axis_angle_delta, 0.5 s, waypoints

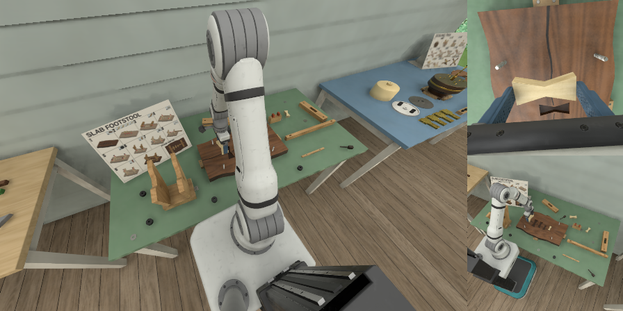R 488 -73 139, 1 0 -100, 100 -6 1, 87. Base. Camera -11 116 777, 52 -27 -81, -46 -89 0

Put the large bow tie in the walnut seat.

position: 0.5 -4.1 -2.7; rotation: -0.89 -0.45 0.05 0.5; gripper: 7.7
base: 0.0 0.0 0.0
